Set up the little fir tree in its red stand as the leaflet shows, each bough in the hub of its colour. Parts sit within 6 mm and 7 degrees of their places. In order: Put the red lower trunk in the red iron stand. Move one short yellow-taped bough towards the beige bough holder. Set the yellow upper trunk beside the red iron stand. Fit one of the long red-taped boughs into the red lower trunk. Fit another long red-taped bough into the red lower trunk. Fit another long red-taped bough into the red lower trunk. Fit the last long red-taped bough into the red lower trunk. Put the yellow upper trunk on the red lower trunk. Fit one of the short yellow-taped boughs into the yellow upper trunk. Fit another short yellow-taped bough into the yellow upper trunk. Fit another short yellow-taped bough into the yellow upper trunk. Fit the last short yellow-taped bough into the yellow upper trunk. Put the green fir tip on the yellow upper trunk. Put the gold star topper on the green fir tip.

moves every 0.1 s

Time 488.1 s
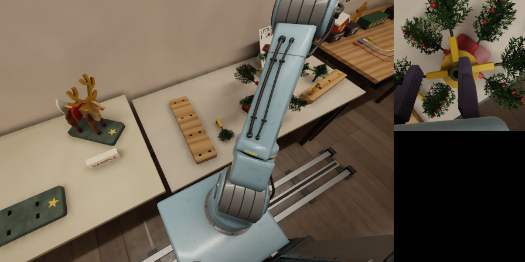C556 R596611435502585553600499498044e551540346

hold
hold
R500501499
R499501499
R497501499500499501500
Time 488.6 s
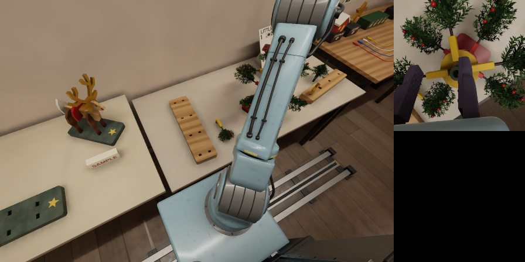C556 R596612434501585553600499498044e551540346

R493503497500498502500
R488506495500496503500e497498498
R483508493500494503500e494497498
R479509492501493504500e494496497
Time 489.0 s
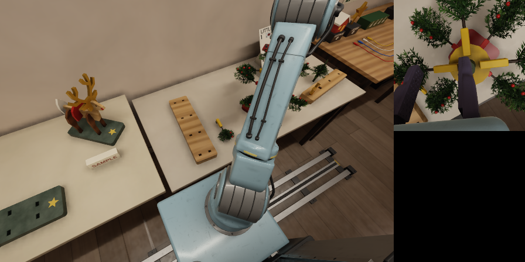C556 R590614432494585553600504505044e550539345

R476509489501493505500e494494495
R472510487501491505500e493494494
R468511486502490506500e493494494
R467511484503490506500e493493493
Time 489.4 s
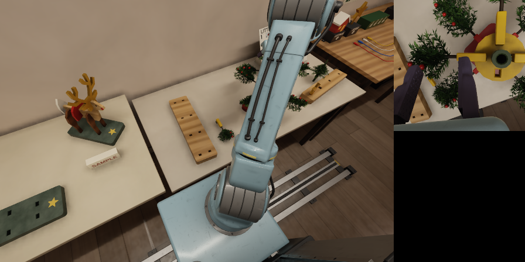C556 R578619426480582553598511519044e547536342

R466509483505490506500e492492492
R465508482505491506500e492492492
R466508480506491506500e492492491
R467507479507492505500e492492491
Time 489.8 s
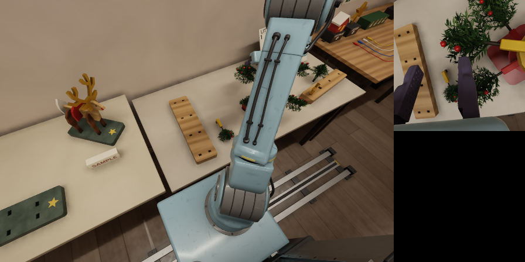C556 R563622418466575557593517533044e543533339

R468506479508493504500e492492491
R470504478508494503500e492492490
R473504478508495502500e492493490
R475503478509496501500e493493490
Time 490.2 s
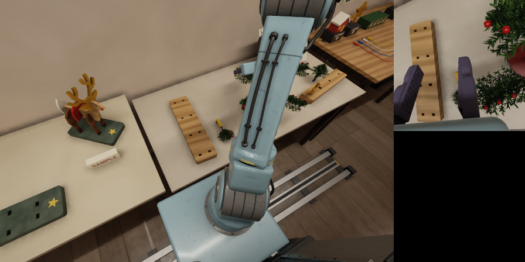C556 R550624409459566563589516542044e540529334

R478503478508497500500e493493490
R481503478508498499500
R484503480507499498500
R487502481506500497500
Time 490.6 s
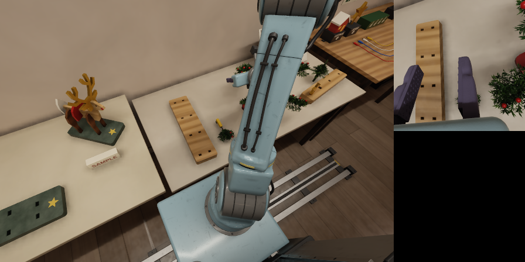C556 R542625400459559569589508546044e537527330

R489502482505500497500
R491502484504500497500
R494502487503501498500
R495502489502501498500
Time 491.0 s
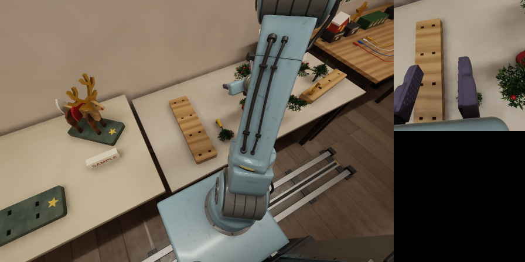C556 R538626393462557573589502545044e535525327

R496502492502500498500
R498501495
hold
hold
hold
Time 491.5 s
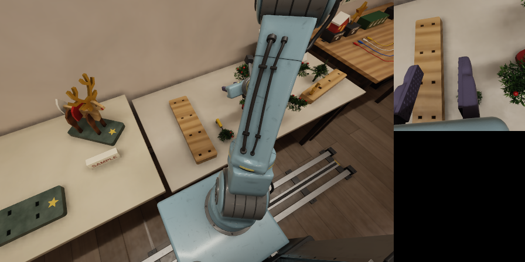C556 R538626391462556574589500545044e535524326

R500511500
R500524500
R500540501
R499550500
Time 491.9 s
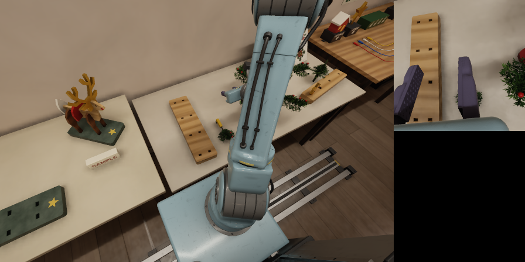C556 R538636392462556574589500545044e537530337

R500557500
R500556500
R500556499
R500557499
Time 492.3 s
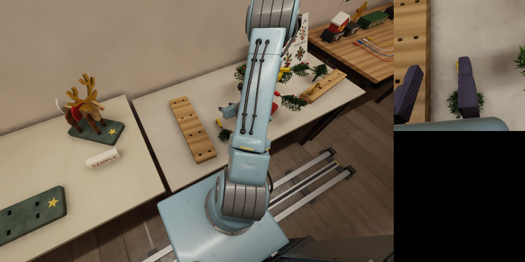C556 R538660392463556574589500545044e542552359

R500556500e505561540
R500554499e495561536
R499543499500500499500e491550526
R500530499e496535515
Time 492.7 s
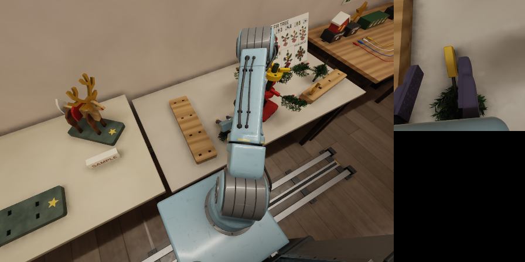C556 R538683391463557574589500545044e542577374

R500514500e500517506
R500505500e500506502
Re499500500
hold
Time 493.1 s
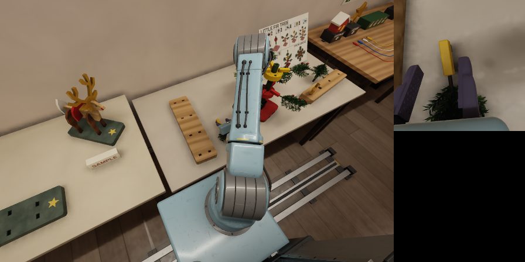C556 R537687391463556574589500545044e542581376

R500500501
R497505503
R493511505500501501500
R489516508
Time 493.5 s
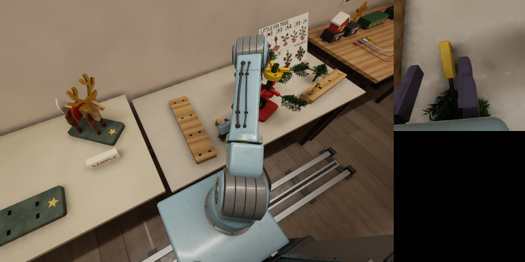C556 R536688392463556574589500545044e541583377

R488517509
R489514506
R493508503e488508504
Re492504502
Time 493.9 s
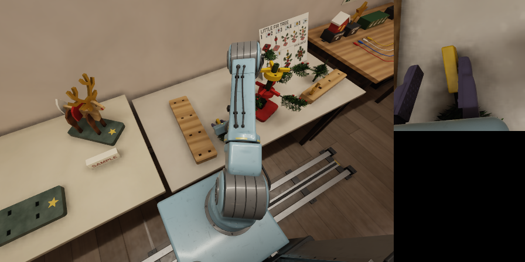C556 R532694395463556574590500544044e537588379

hold
hold
hold
R499500500500500501460
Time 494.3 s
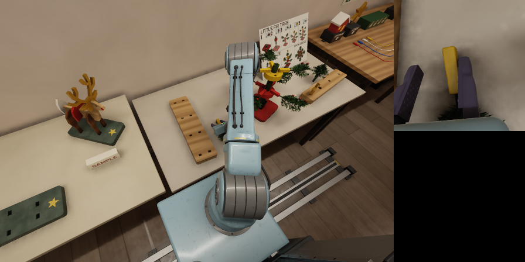C556 R532695395463556574590501544044e536589379

R500500500500500501460
R500500500500500500460
R500500500500500500468
hold
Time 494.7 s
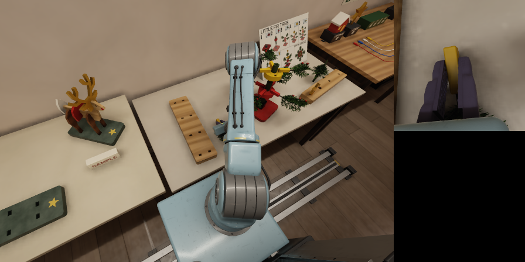C556 R532695395463556574590501544013e537589379

hold
R500499500
R500495500
R500489500
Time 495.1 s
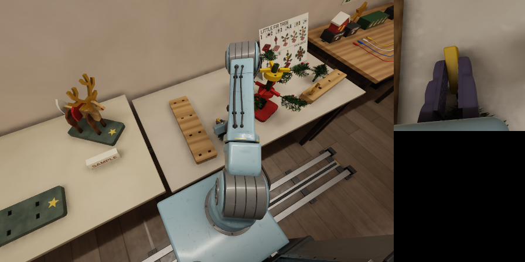C556 R532693395463556574590501544013e536588379

R501478500
R502466501500501499500
R504455502
R507448503499502499500
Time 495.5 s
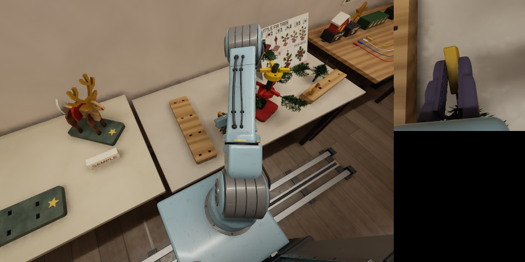C556 R533680396464556574590500543013e534574374

R508446503
R508446503499502500500
R513447504499503499500
R518450506498504499500
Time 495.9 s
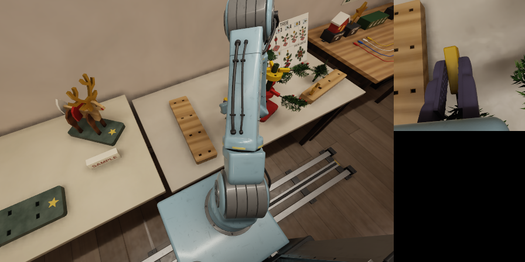C556 R537657397467558575592500540013e529549359

R527455509496506499500
R536459511495508498500
R542463511495509497500
R544466512495510498500
